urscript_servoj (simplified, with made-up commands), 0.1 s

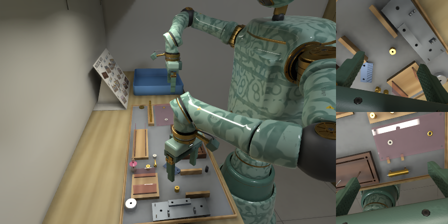R joints 117 46 -114 122 123 -89 98, 401 -189 211, 0 0 -100, 1 -100 0, 110. L joints 81 58 -88 115 109 -101 35, 420 267 117, -2 0 -100, 81 59 -1, 86. Torso joints 339. Base. Camera 528 704 570, -11 -86 -49, -99 11 3
right: servoj([2.0428, 0.8035, -1.9869, 2.1370, 2.1517, -1.5559, 1.7173])
right: rq_move(0)
left: servoj([1.4058, 1.0104, -1.5346, 2.0006, 1.9033, -1.7580, 0.6060])
left: rq_move(56)
set_torso([0.339])
set_base([0.000, 0.000, 0.0000])

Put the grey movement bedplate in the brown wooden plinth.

right: servoj([2.0423, 0.8024, -1.9874, 2.1365, 2.1514, -1.5560, 1.7180])
left: servoj([1.2936, 1.0429, -1.4915, 1.9304, 1.8011, -1.6779, 0.1260])
set_base([0.000, 0.000, 0.0001])
